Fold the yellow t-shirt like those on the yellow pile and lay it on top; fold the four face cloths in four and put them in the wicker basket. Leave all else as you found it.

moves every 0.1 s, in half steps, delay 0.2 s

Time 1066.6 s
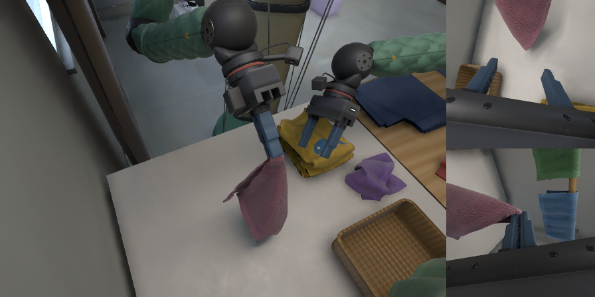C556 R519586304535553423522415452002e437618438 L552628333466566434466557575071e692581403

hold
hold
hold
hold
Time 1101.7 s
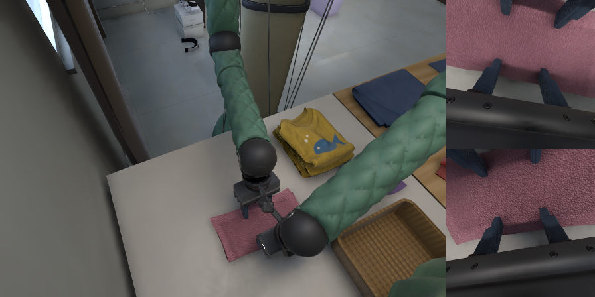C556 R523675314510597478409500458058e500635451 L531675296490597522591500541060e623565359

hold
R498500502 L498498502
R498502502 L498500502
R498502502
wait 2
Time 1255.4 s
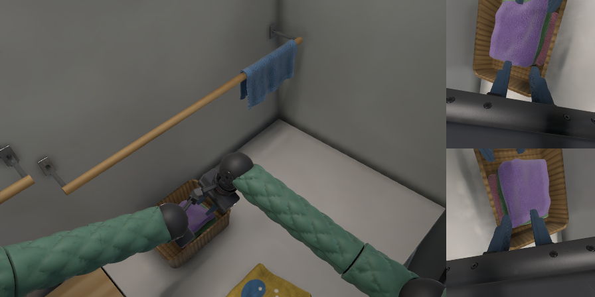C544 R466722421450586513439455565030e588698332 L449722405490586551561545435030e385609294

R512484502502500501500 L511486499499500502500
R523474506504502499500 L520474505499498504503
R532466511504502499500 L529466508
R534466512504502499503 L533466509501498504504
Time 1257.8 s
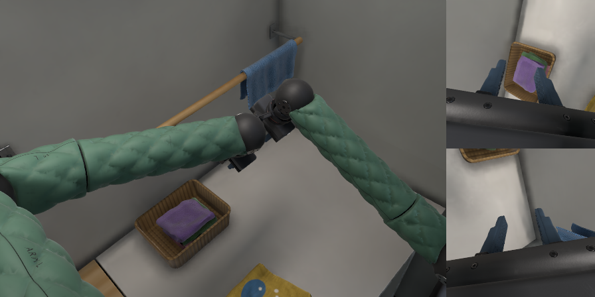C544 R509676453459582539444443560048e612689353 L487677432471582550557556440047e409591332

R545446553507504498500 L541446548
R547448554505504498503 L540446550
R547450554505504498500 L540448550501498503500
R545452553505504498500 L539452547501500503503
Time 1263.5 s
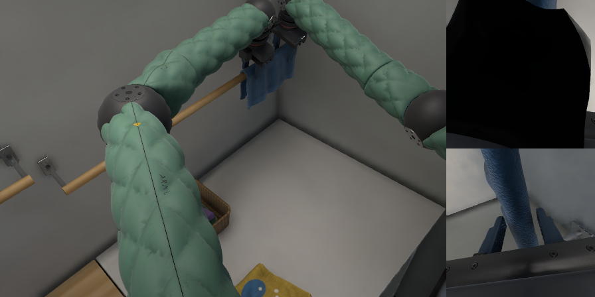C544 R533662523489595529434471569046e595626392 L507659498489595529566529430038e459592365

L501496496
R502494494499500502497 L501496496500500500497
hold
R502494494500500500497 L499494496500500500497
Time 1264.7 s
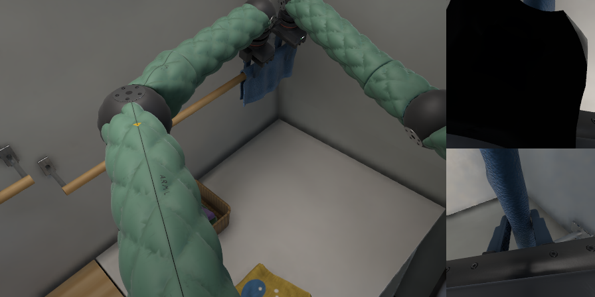C544 R532662523489595529434471569030e595626392 L507659498489595529566529431028e459592365

hold
hold
hold
hold
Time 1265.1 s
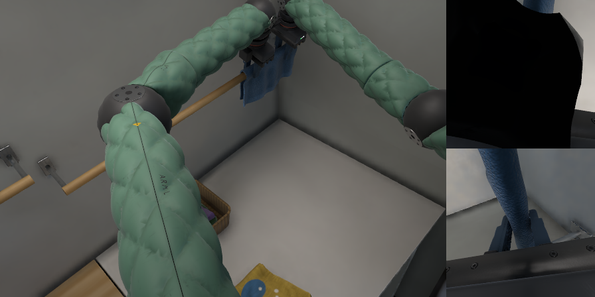C544 R532662523489595530434471569028e595626392 L507659498489595529566529431028e458592365

hold
hold
R505498491499500502505
R506498489499500502511
R508498490
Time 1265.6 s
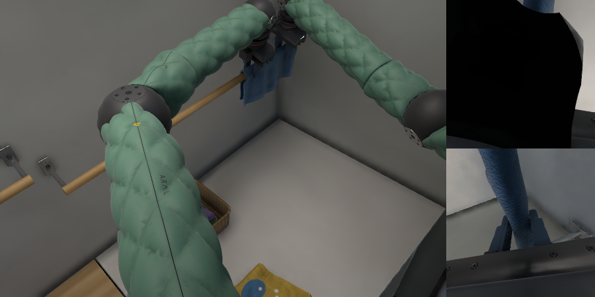C544 R532662523489595530434471569028e595626392 L507659498489595529566529431028e458592365

R505498491500500500500
hold
R502498494500500500497
L499496497500500500500
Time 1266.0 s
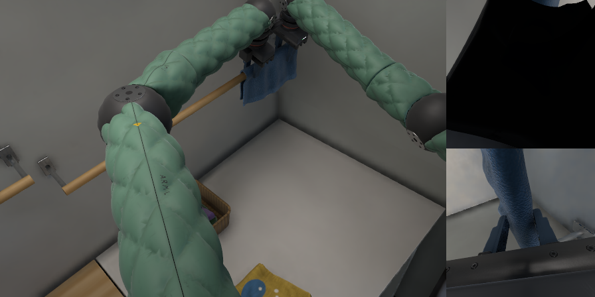C544 R533662522489595530434471569040e597628391 L507659498489595529566529431028e458592365

hold
hold
R503498492500500500497
hold
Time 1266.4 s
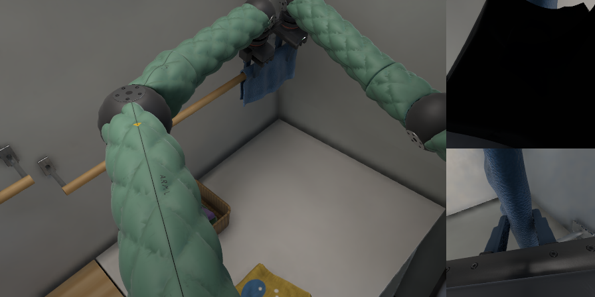C544 R533662522489595530434470569037e597627392 L507659498489595529566529430028e459592365

hold
R505496491498500499500
R505492491
R505490491
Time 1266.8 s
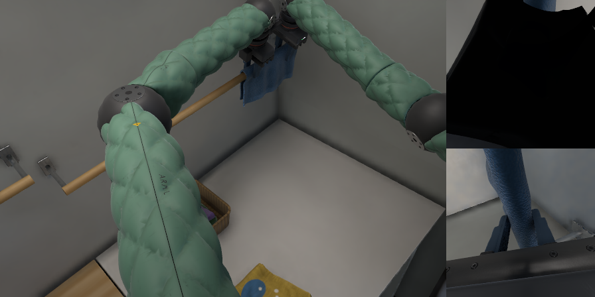C544 R533662522489595530434470569035e597628391 L507659498489595529566529430028e458592365

R506488489
R506488489500500500497
R505488491500500500508
R505488491500500500508
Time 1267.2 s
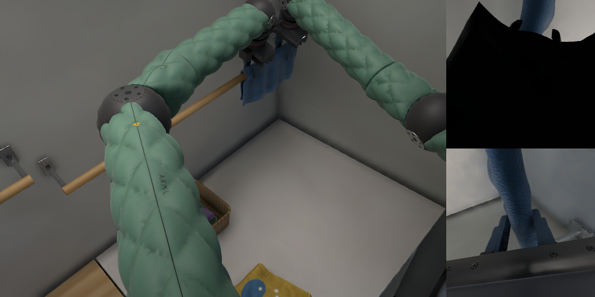C544 R533661522489595529434471569035e597628392 L507659498490595529566528430028e458592365

hold
hold
hold
hold
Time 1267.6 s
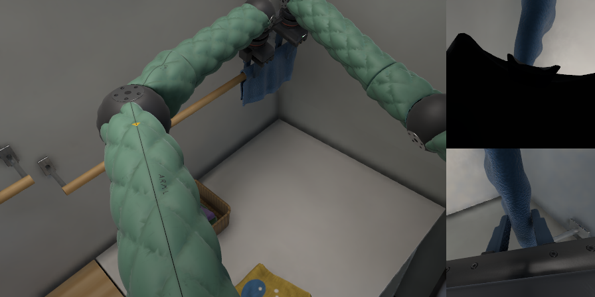C544 R533659522488595530434470569034e597628391 L507659498489595529566529431028e458592365

hold
hold
hold
hold
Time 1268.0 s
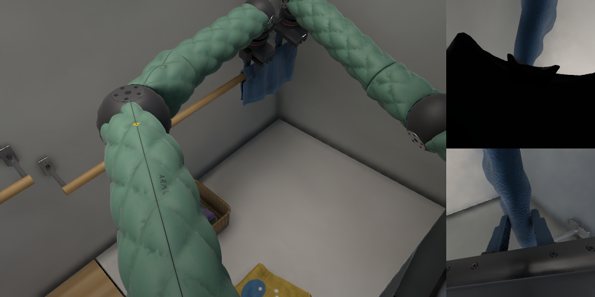C544 R533659522488595530434470569034e597628392 L507659498489595529566529430028e458592365

hold
R504494493498502499508
R504494495 L501496498
R503494497
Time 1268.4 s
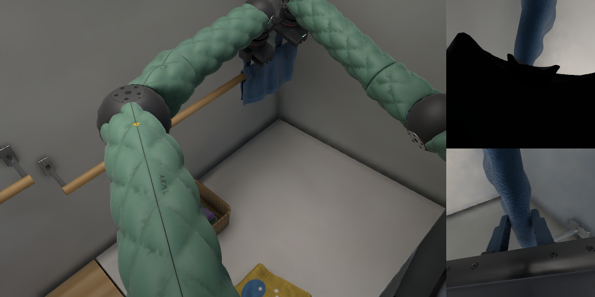C544 R533659522488595530434470569034e597628392 L507659498489595529566529430028e458592365

R501494496500500500508
R501494496
R501494496500500500508 L501496496
hold
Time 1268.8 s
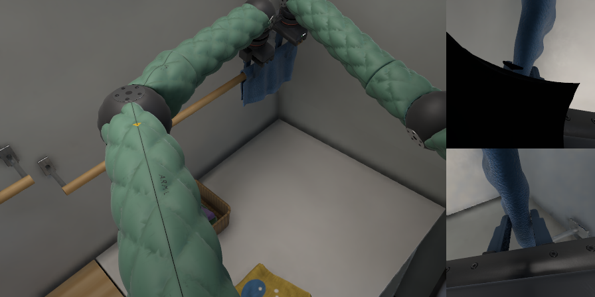C544 R533659522489595530434471569031e597627392 L507659498489595529566529431028e459592365

R502494494500500500508
L501492496
R504490493500500500508 L502490494
R504488493 L502488494
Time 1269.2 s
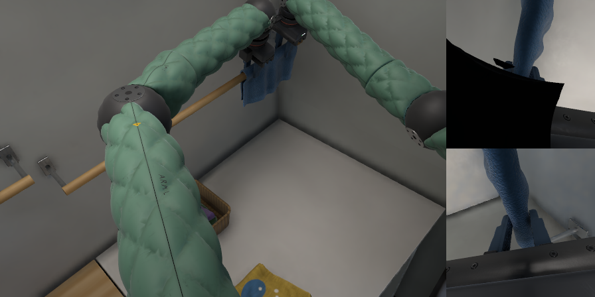C544 R533659522489595530434471569029e596626392 L507659498489595529566529431028e458592365

R504486493500500500508 L502486494
R503484491 L503484492
R503484491 L503484492
R503484492 L502484494
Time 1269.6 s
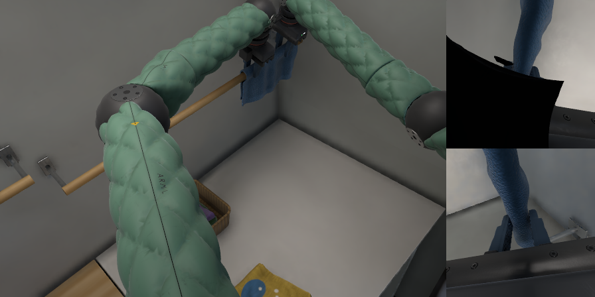C544 R533658522489595529434471569028e597627392 L507658497489595529566529431028e458591365

R503486492 L502486494
R503488492500500500508
R502492494500500500508 L501492496500500500497
R501494496500500500508
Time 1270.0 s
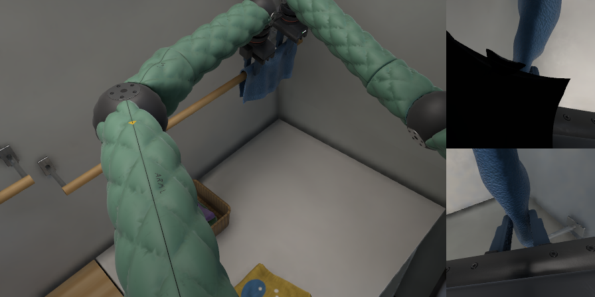C544 R533656521489595530434471569026e597627392 L507656497489595529566529431027e457590365

R501494496500500500508 L503494497
R502492494500500500508 L501494496500500500497
R504492495500500500508 L501494496
R504492495499500502508 L501494496500500500497
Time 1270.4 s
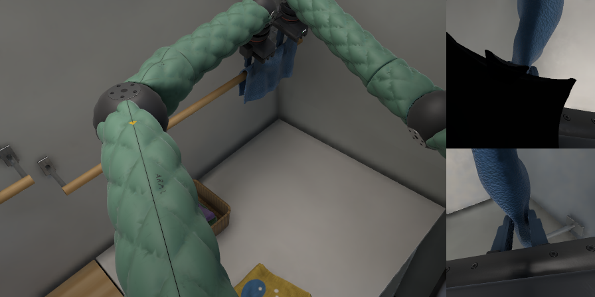C544 R533655521489595530434471569023e597626392 L507655496489595529566529431023e457590365

R502492494499500502508
R502492494500500500508 L501494496500500500497
R502494494500500500508 L501494496
R501492496500500500508 L501494496502500501497
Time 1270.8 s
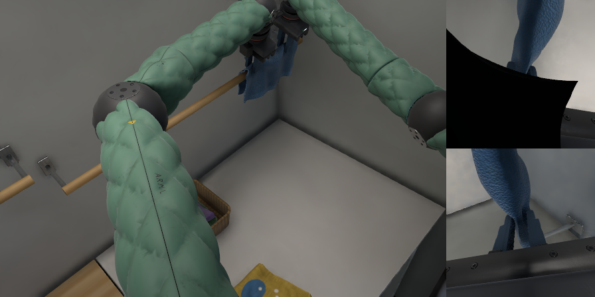C544 R533654521489595529434471569019e598627392 L508655496489595529566528431018e457590365

R501492496500500500508 L501494496
R500492494500500500508 L499494496500500500497
R500492494500500500508 L500492494
R502492494500500500508 L502492494500500500497
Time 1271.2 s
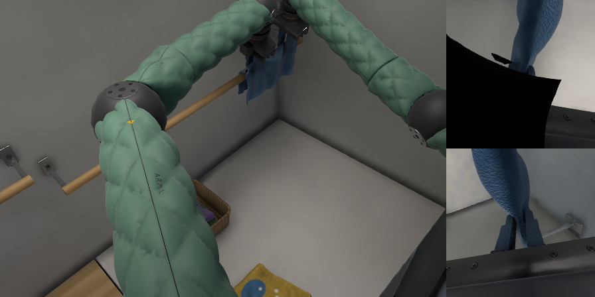C544 R533654521489595529434471569015e598626392 L508654496489595530566529431013e457590365

R502492494500500500508
R502494494500500500508 L501494496500500500497
R501492496500500500508 L501494496
R501494496500500500508
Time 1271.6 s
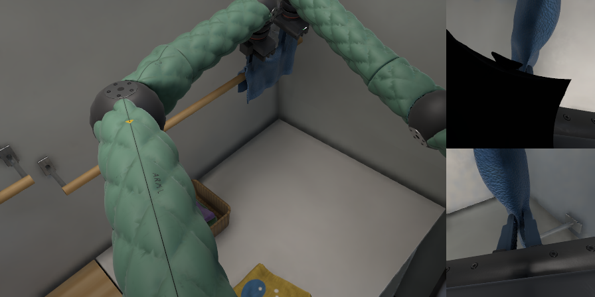C544 R533653520489595529434471569011e598626392 L508653496489595529566529431007e456589364

R501496496500500500508
R501496496500500500508
R501494496502500501508
R501496496502500501508
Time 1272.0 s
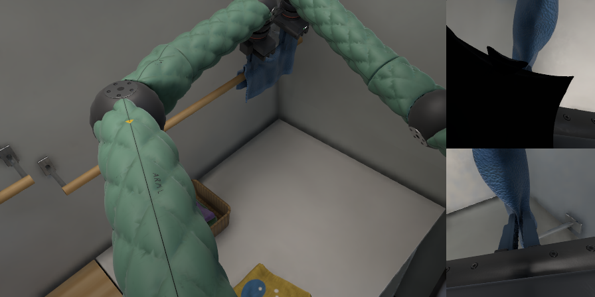C544 R534653520489595529434471569008e598626392 L508653496489595529566529431007e457589364

hold
R501496496499500502508
hold
hold
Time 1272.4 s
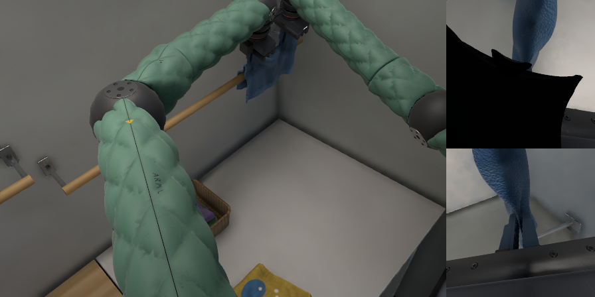C544 R534653520489595530434471569007e598626392 L508653496489595529566529431007e457589365

hold
hold
hold
hold
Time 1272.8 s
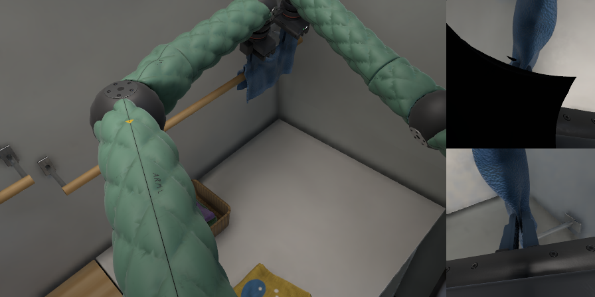C544 R534653520489595529434471569007e598626392 L508653496489595529566529431007e457589365

hold
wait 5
R499496496500500500490
R499494496 L501496496
R502484494502500501500 L502484494503500503500
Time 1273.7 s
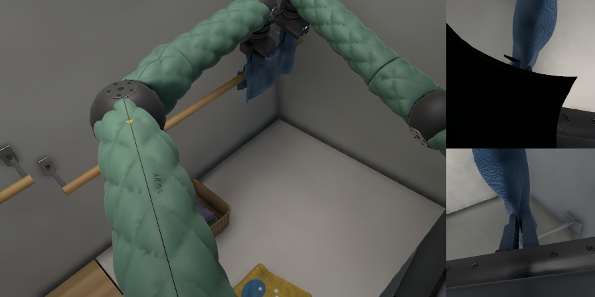C544 R534653520489595529434471569007e598626392 L508653496489595529566529431007e457589365

R505472491505500504500 L503472492504500506500
R506464489506500506500 L504464489506500506500
R506460487506500506500 L505460487506500506500
R507458485506500506500 L506458483506500506500
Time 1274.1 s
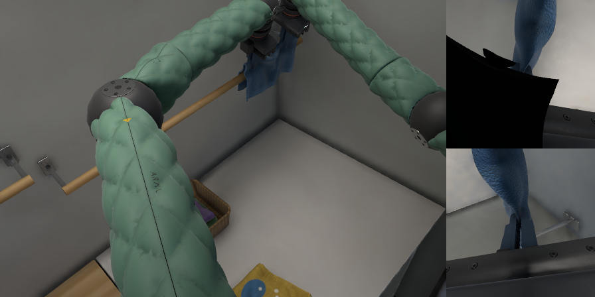C544 R534650520488594531435469569005e600628392 L508651495488594531566531431007e456588364

R508460482508500507500 L506462481506500506500e515488505
R509464480508500509500 L507464479508500507500e511484504
R510468478508500509500 L510464478510500508500
R510470476509500510500 L510472472509500510500
